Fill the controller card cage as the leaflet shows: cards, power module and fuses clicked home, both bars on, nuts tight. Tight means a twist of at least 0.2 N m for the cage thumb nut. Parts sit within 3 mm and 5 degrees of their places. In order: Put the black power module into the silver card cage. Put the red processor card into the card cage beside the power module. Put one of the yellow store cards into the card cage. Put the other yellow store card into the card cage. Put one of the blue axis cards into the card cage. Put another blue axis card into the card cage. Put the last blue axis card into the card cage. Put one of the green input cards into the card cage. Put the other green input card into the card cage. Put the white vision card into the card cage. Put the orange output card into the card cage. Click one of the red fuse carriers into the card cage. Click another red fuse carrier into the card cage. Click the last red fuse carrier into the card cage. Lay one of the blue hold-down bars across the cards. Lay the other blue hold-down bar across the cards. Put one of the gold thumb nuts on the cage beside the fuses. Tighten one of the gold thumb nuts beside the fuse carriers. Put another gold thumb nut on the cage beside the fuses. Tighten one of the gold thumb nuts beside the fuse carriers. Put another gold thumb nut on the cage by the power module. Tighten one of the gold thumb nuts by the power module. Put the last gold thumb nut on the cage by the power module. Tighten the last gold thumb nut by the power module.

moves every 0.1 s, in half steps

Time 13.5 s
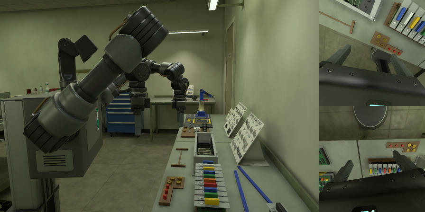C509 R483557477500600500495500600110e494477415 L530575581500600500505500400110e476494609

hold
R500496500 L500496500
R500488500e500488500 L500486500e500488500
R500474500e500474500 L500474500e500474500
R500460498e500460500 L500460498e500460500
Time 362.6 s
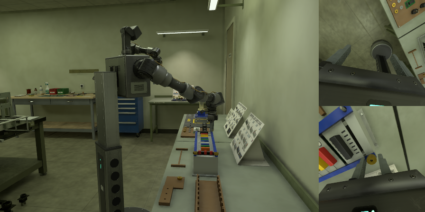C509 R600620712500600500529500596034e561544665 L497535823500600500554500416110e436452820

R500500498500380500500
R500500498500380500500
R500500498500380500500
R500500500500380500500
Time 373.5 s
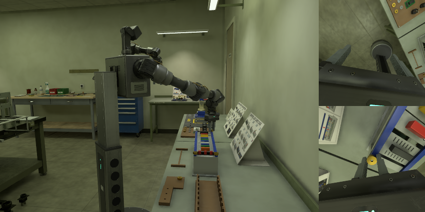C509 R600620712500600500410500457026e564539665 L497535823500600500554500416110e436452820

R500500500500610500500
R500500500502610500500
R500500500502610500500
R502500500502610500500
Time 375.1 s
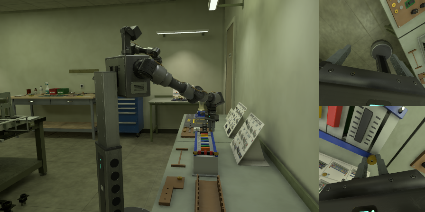C509 R600620712500600500448500585025e562544665 L497535823500600500554500416110e436452820

hold
hold
R500500500500520500500
R500500500500540500500
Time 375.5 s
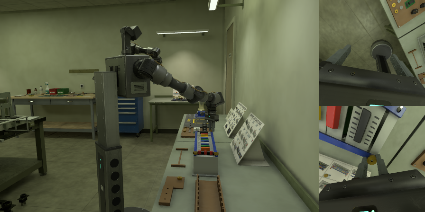C509 R600620712500600500454500589025e562544665 L497535823500600500554500416110e436452820

R500500500500552500500
R500500500500550500500
R500500500500534500500
R500500500500516500500
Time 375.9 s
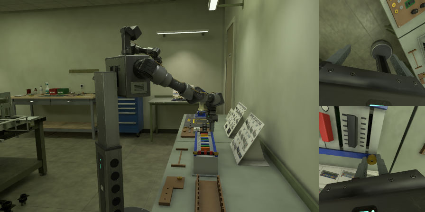C509 R600620712500600500479500598026e561545665 L497535823500600500554500416110e436452820

hold
hold
R500500498500502500514
hold
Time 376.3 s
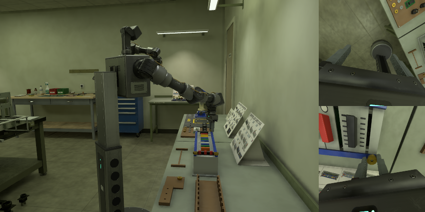C509 R600620712500600500480500598034e561545665 L497535823500600500554500416110e436452820

R500500500
hold
hold
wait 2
Re508486500
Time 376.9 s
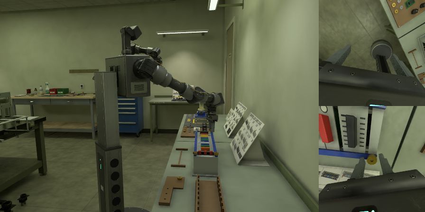C509 R600620712500600500481500598040e561545665 L497535823500600500554500416110e436452820

Re512478501
Re514474501
Re512476503
Re512474503
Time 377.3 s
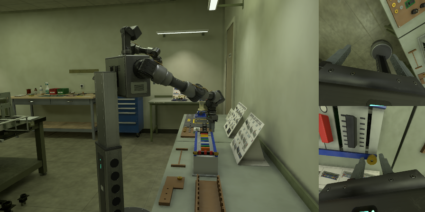C509 R600620712500600500481500598040e563541665 L497535823500600500554500416110e436452820

hold
Re508478504
Re508478504
R498478494
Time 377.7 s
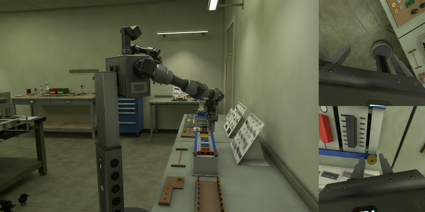C509 R600620712500600500481500598040e565537666 L497535823500600500554500416110e436452820

R494448490502496500500e532462466
R484442469502490500500e547450434
R467458434498480500500e547456400
R451482406498474502500e538474380
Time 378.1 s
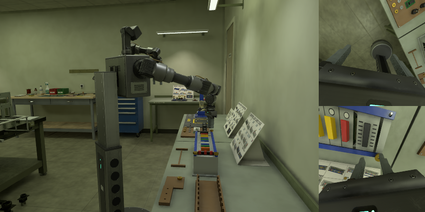C509 R596611704501600500472500596040e572529654 L497535823500600500554500416110e436452820

R447490394500470502500e530474370
R444498389500468502500e522468377
R442500389500468502500e512470381
R440500389500468502500
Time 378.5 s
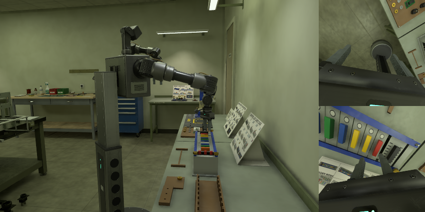C509 R585610682501600500452500588040e577524629 L497535822500600500554500416110e436452821

R443498391500466502500
R444500389500466502500
R447500390500466502500
R447500390500468500500
